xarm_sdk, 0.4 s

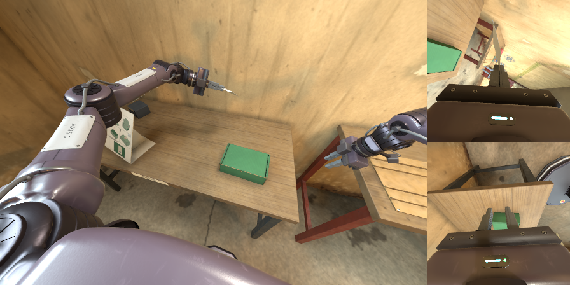R 611 -311 211, 14 26 -96, -99 0 -14, 28. L 733 208 385, 31 -90 -30, 39 -17 91, 0. Base. Head 20 48. Camera 132 27 709, 63 23 -75, 34 -94 0
right.set_servo_cartesian([610.7, -310.6, 210.7, -171.4, 14.9, -87.9])
right.set_gripper_position(216)
left.set_servo_cartesian([732.8, 207.9, 385.1, 108.4, 17.3, 24.4])
left.set_gripper_position(2)
base.move(0.0, 0.0, 0.0)
head.move(19.9, 48.0)

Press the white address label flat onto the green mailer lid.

right.set_servo_cartesian([612.5, -234.8, 193.8, -171.4, 15.1, -88.4])
left.set_servo_cartesian([700.2, 165.6, 338.7, 108.6, 17.3, 29.0])
left.set_gripper_position(0)
